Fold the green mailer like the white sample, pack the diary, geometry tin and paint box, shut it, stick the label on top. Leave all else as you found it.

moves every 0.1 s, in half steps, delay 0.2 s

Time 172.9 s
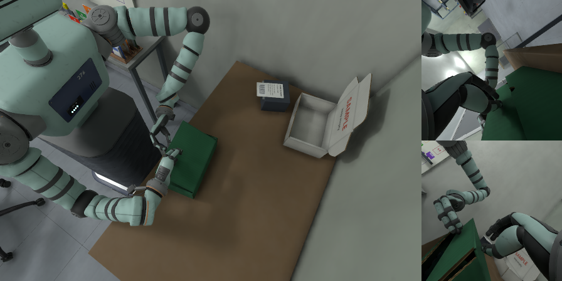C565 R472667312531571564531429564016t513527604i518556605m504556605e391688279 L461675325553518417582516555004t515469605i517452605m503452605e489622421

R487524505t503493501 L466482549t497502500
R489522505500500500500t501494501 L481488527t500497499
R491524504t500495501 Lt501496499
R492524501t499496501 L497498499500500500500
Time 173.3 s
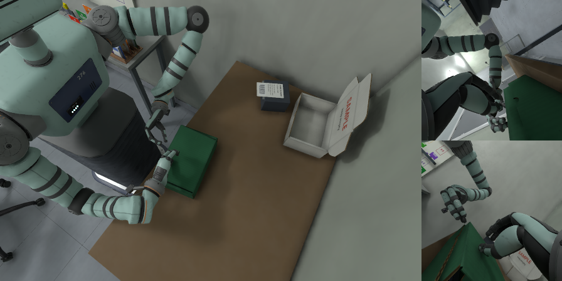C565 R469673314531571564531429564021t517523604i518556605m504556605e386691281 L456674333552520417581517556008t512473605i517452605m503452605e488621427

R494520500t498497500
Rt498498500
Rt497496501
hold
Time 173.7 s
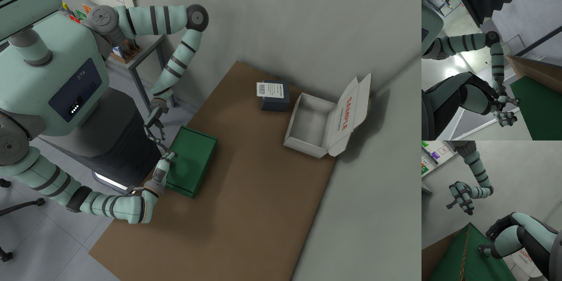C565 R467677314531570564531429563019t516524604i518556605m504556605e384692282 L455673333552520417581517556005t512470605i517452605m503452605e488621427

Rt497494501
hold
Rt496493501
L500500500
Rt496492501
Rt495492501
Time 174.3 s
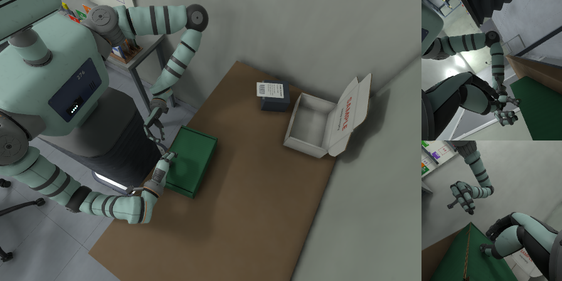C565 R467677314531571564531429564019t515525604i518556605m504556605e384692282 L456674333552520417581517556005t512469605i517452605m503452605e488622427

hold
Rt495492501
R501496502t495491501 L500494500t500502500i500498500m500498500
R496460500t495491501 L507464506497496503500t500507500i500492500m500492500
R487416495500502500500t495492501 L519434516494492507500t500511500i500488500m500489500e491450532
R464398487500506500500t500501500 L542452535484480513500e485478554
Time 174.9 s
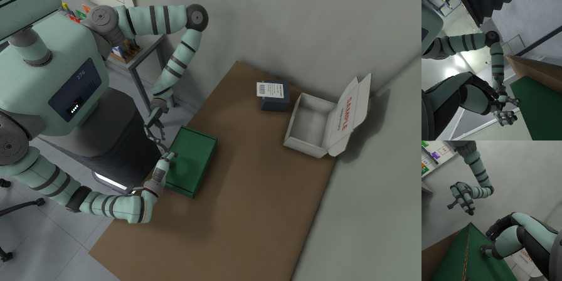C565 R467674314531571564531429563024t511519605i518556605m504556605e385691281 L456671334553520418580519556009t512471605i517450605m503450605e487620429

R443402478498510501500t503505499 L562488552474470521500m500495500
R436408474498512501500t503506499 L575508562469464525500
R436410474500512500500 L580512564470464527500
R435414468500512500500t501502500e477470444 L580512563470464527500
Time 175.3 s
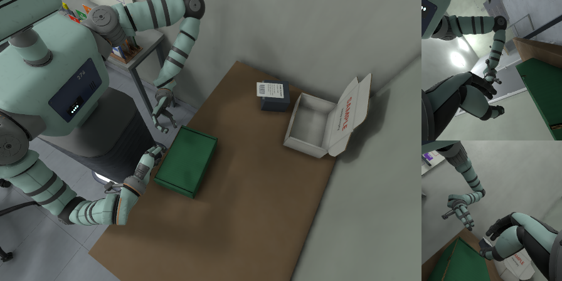C565 R457653310535572560536430562022t511521604i518556605m504556605e382687269 L470666344566516427564540566027t512480605i518440605m503441605e483620443

R433422458500514500500e471468445 L579510561469464525500
R439454436499520503500e447478455 L579510561469462525500
R448490415499526503500e425492475 L581510562470462527500
R459518404497526503500e417504497 L581508560470462527500
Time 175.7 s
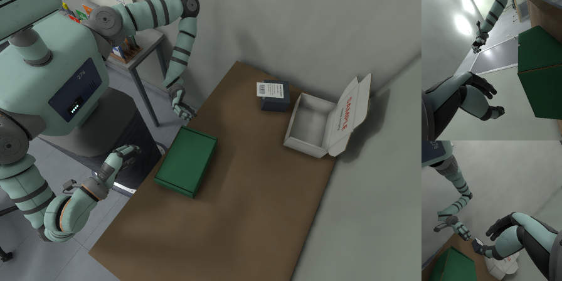C565 R444638300541573555544432558021t512523604i518556605m504556605e374680257 L489669358580516443534566567027t512480605i518440605m503441605e478626452

R469536403497526503500e425510511 L579508561470462527500
R473542403497526503500e431512517 L581510562470462527500
R473544403497524503500e443510519 L581510562470464527500
R473544401497526503500e452508520 L581508562470464527500
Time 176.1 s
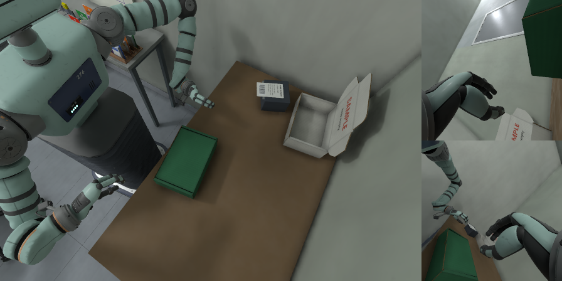C565 R436645278550575544556433549020t512523604i518556605m504556605e357682258 L507671372589524462501584555027t512480605i518440605m503441605e476628455

R474542405497526503500e462506518 L583508561472462527500
R482526440496516502500 L583508561472462527500
R491510478 L581506562471462529500
L583506561471462529500e507486491
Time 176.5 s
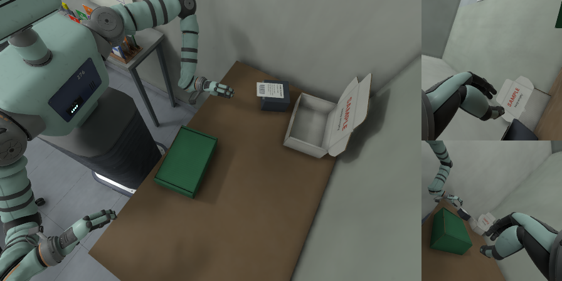C565 R432653260555576535564435540020t512523604i518556605m504556605e349683262 L526674386591536479471590531027t512480605i518440605m503441605e476627455

L580506558472464527500e510484487
L550504538482476518500
hold
hold
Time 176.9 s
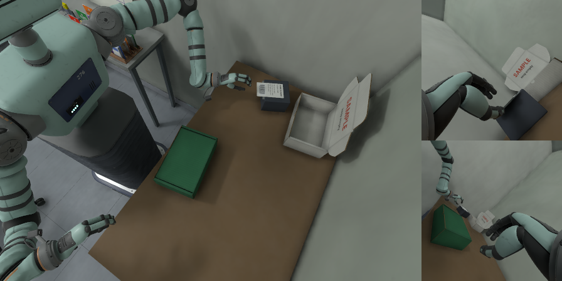C565 R432654259555576534565435540020t512523604i518556605m504556605e348683262 L542677398587550492451587505027t512480605i518440605m503441605e477623454

L497496499
hold
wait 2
R501496502
hold
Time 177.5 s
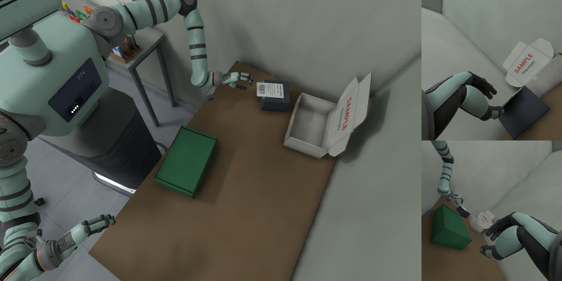C565 R432654259555576534565435540020t512523604i518556605m504556605e348683262 L542676399586550493450586504027t512480605i518440605m503441605e477623454

hold
R498498501
hold
L506498500t500494500i500505500m500505500
L521504498
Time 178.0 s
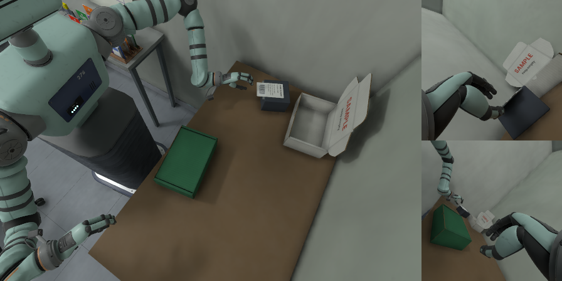C565 R432654259555576534565435540020t512523604i518556605m504556605e349683262 L542676398586550493450586504027t512480605i518440605m503441605e477623454

L532508498t500494500i500506500m500506500
L536508498t500495500i500506500m500506500
L536508498t500495500i500506500m500506500
L536508498t500495500i500506500m500506500
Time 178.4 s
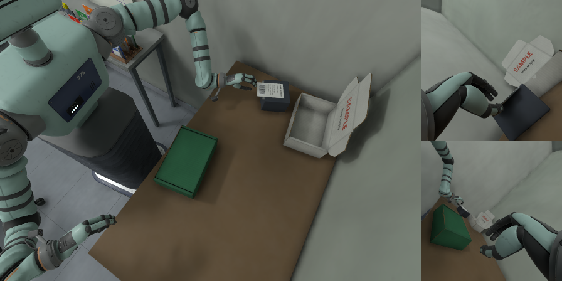C565 R432654259555576534565435540020t512523604i518556605m504556605e349683262 L548678398586550493450586504014t513474605i517447606m503447606e478625451

L527504498t500495500i500506500m500506500
L513500499t500495500i500506500m500506500
Lt500495500i500506500m500502500
Li500502499m500502499
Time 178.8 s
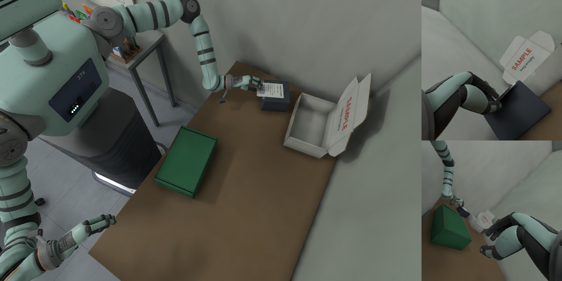C565 R432654259555576534565435540020t512523604i518556605m504556605e349683262 L554680397586550493450587504003t513469605i518453606m503454606e480627449

Lt501494498i500505498m500503498
Lt501489495i499508496m500505497
Lt502485494i499510496m501507497
Lt502487495
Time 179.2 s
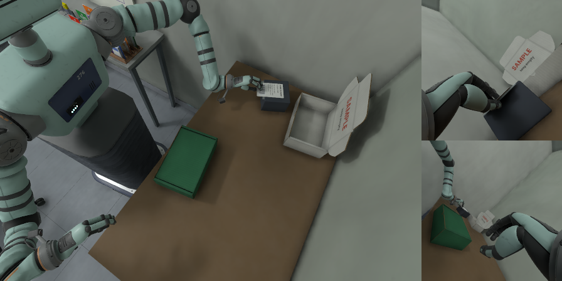C565 R432654259555576534565435540020t512523604i518556605m504556605e349683262 L554680397586550493450587504000t513467605i518455606m503454606e480627449

Lt501489496
Lt501490496i499510496
hold
L492494501
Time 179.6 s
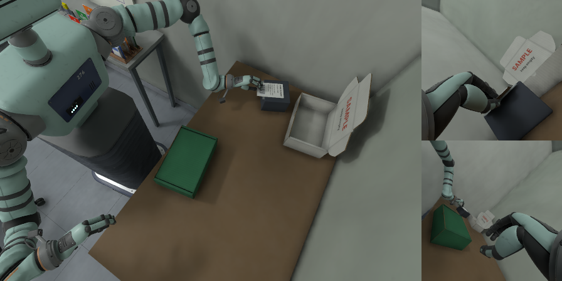C565 R432654259555576534565435540020t512523604i518556605m504556605e349683262 L554680397586550493450587504000t513465604i517455606m504454606e480627449

L477482503
L463470504
L458458504e490470519
L467456503
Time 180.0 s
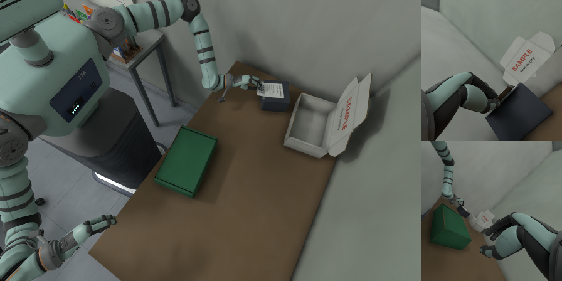C565 R432654259555576534565436540020t512523604i518556605m504556605e349683262 L551677398586550493450586504000t513464604i516456605m504456605e478624452

L473458502
L477460501
L477458503
L476456504
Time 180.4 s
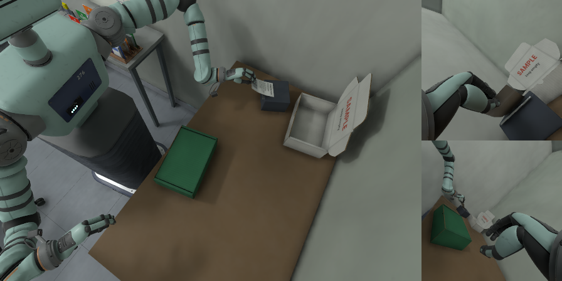C565 R432654259555576534565435540020t512523604i518556605m504556605e349683262 L544668398586550493450586504000t513465604i516456605m504456605e476618456

L476456504
L479464502
L489480500
hold
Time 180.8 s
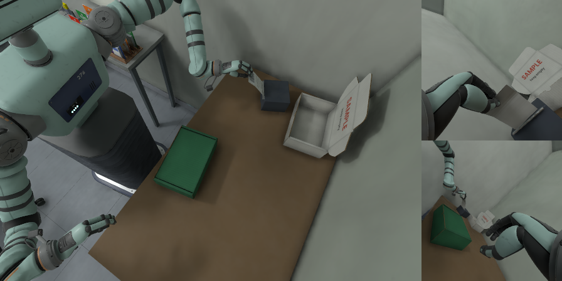C565 R432654259555576534565435540020t512523604i518556605m504556605e349683262 L540659399586550493450586504000t513465604i516456605m504456605e472613460

hold
hold
R531494528507514508500t500494500i499506500m500506500 L481468480499516498500
R563490554514526514500t500493500i499507500m500507500e546514512 L463436457500532500500
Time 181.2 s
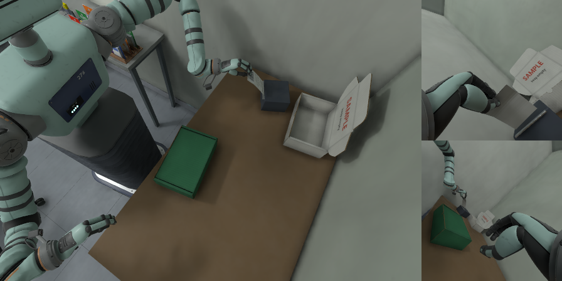C565 R432654259555576534565435540020t512523604i518556605m504556605e349683262 L540659399586550493450586504000t513465604i516456605m504456605e472613460

R574488565515530515500e559514513 L457426453500536500500
R574490565515532515500i500503500e565512510 L456426451500538500500
R567500557518534517500e562512514 L457426448500540500500
R556508548520536518500e555512519 L459426448498540501500
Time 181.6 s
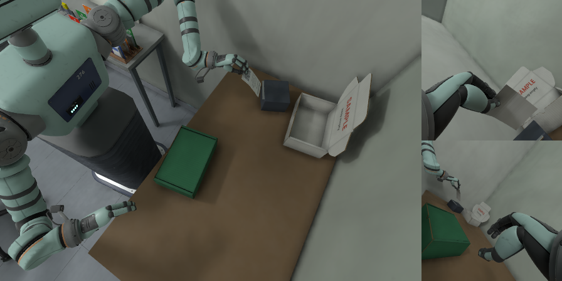C565 R447653272552579531579441518034t512516604i517563605m504563605e360686264 L531645388582550472453586517000t513465604i516456605m504456605e465606466

R543512536521540520500e548510522 L459424448497538499500
R530514527522542521500e544510523 L457424448499538498500
R524516522522542521500e544510528 L457424448500540500500
R524520521522542521500e547510530 L459426448500540500500
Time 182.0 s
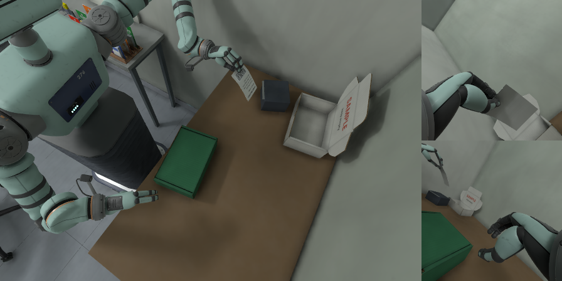C565 R458656280549582529587454485034t512516604i518563605m504563605e371688268 L522629375570550449460587529000t513465604i516456605m504456605e459600470

R524522521522542521500e549508536 L459430448500538500500
R524524521520542522500e554508543 L458440446500538500500
R524524521520542522500 L458460446499540498500t500490496i501509496
R521524520521540520500e549502541 L458486446497540499500
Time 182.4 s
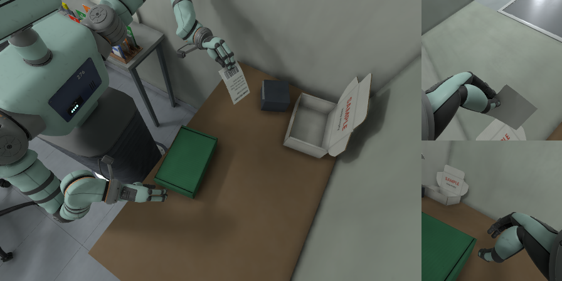C565 R463662285544585528583474451034t512516604i518563605m504563605e381690276 L513615363553550432469586540000t513465604i516456605m504456605e457597470

R513512512513524512500e529498518 L461518447498538501500
R503502501504508505500 L460542445500538500500i499507497
L458556444500538500500
L458562444500538500500e551538460
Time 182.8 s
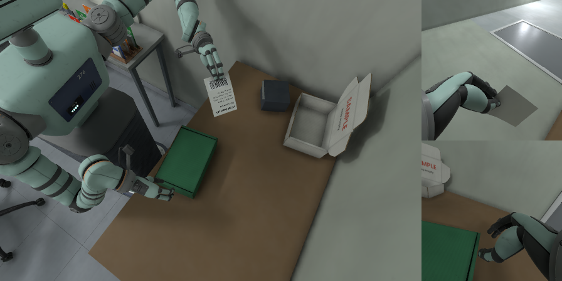C565 R467665287541587528574487434034t512516604i518563605m504563605e388690282 L504618351531550419482587547000t513465604i519457605m504456605e464600465

L458564446500538500500e549536452
R498496501 L458564446500538500500e549534445
L458564446500538500500e548534437
L458566444500538500500e547532429
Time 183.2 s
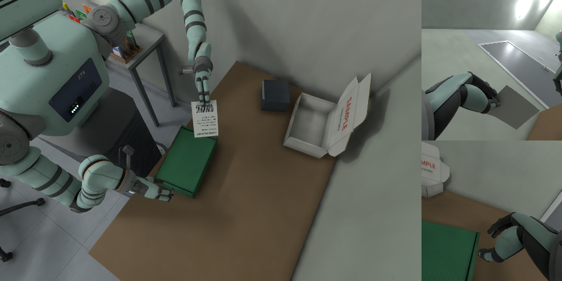C565 R467665287540587528574487434034t512516604i518563605m504563605e388691282 L495633339507550414496587550000t513465604i518457605m504456605e475609455

L458566444502538499500
L459564443502538499500
L460564445499538498500
L462560449499534498500
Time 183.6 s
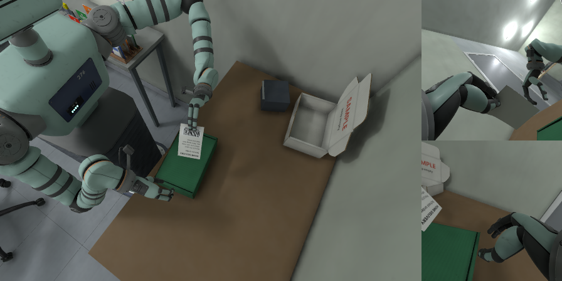C565 R467665287541587528574487434034t512516604i518563605m504563605e388690282 L485649327481550415510587549000t513465604i518457605m504456605e485616438

L476534469502520499500
L490508491502506499500
hold
hold
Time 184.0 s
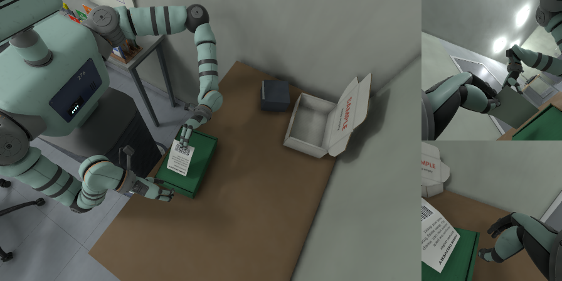C565 R467665287541587529574487434034t512516604i518563605m504563605e388690282 L480657319467550420519587547000t513465604i518457605m504456605e488621427

hold
hold
R497498499 L500496500
R497498499 L499494498
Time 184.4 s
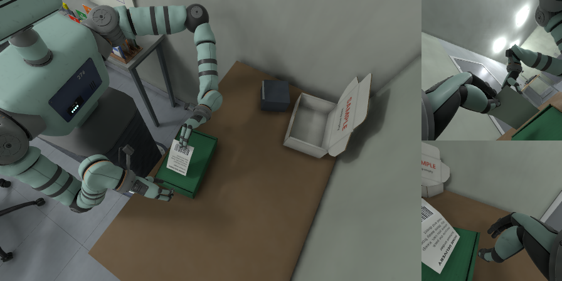C565 R467665287541587529574487434034t512516604i518563605m504563605e388690282 L480657320468550420519587547000t513465604i518457605m504456605e488621427

Lt501490496m500505497
hold
L498498501
hold
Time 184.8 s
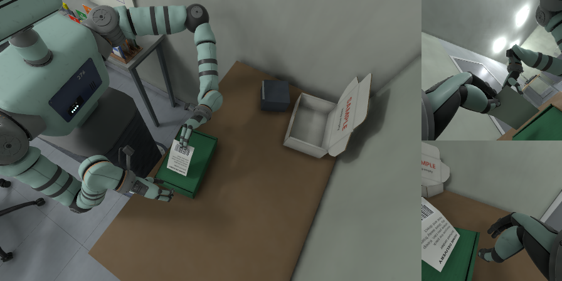C565 R466666287541587529574487434034t512516604i518563605m504563605e388691282 L480657319468550420519587547000t513465604i518457605m504456605e488620426

L498508501
L500524500
L503534501
L504538509
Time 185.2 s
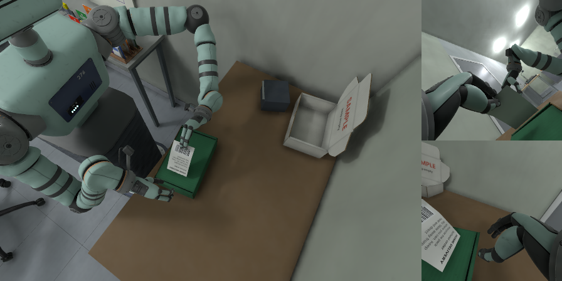C565 R466666287541587529574487434034t512516604i518563605m504563605e388691282 L480660319468550420518587547000t513465604i518457605m504457605e488622426

R505502517 L505536517
R520512548e507498506 L506536521e499516498
R528522569e509494496 L506534519
R529530570e511496500 L505536517
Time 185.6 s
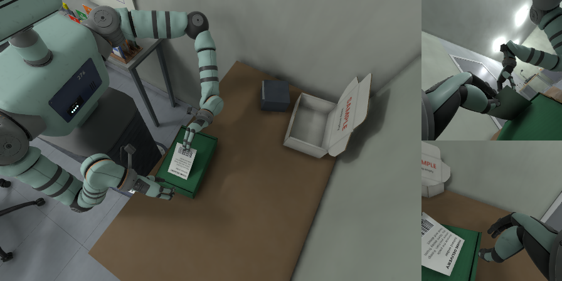C565 R469667292541587528574487434034t512516604i518563605m504563605e389691283 L482669322468550420519587546000t513465604i518457605m504457605e488627426

R523534562e506502509 L503528512
R516536545 L500512504
R509534527
R502526510
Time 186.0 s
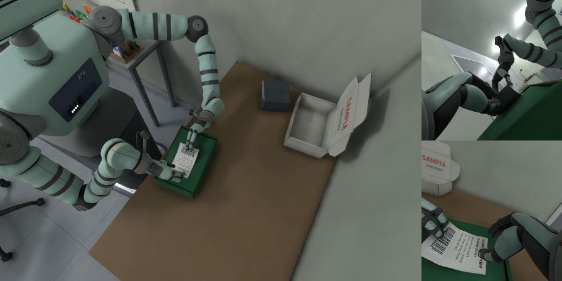C565 R474675305541587528574487434034t512516604i518563605m504563605e389691284 L483675325468550420518587546000t513465604i518457605m504457605e487630426

R496514502
R497508499t500499500
L498498501
Rt498497501
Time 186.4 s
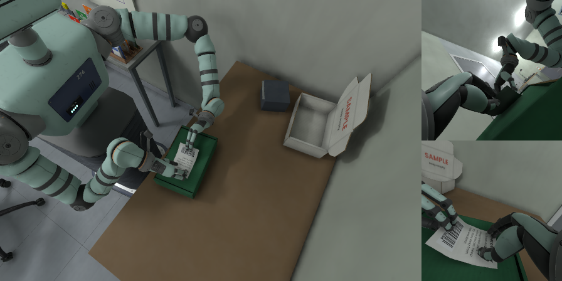C565 R474678306541587529574487434033t514518604i518563605m504563605e387691284 L483675325468550420519587547000t513465604i518457605m504456605e487630426

Rt498497501
Rt497497501m499501501 Lt501495498i499503499m500502499
Rt497496501 Lt500501500i500501500m500501500
Li500499500m500499500
